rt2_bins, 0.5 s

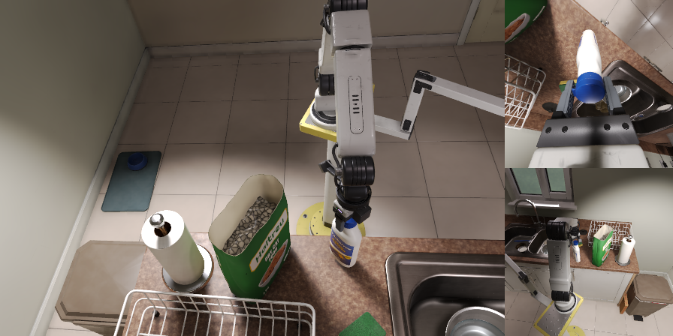R 498 186 1121, -1 0 -100, -90 44 1, 43. Camera 933 274 1907, -48 -36 -80, -47 87 -11

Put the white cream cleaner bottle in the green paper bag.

0 133 121 206 125 126 178 132
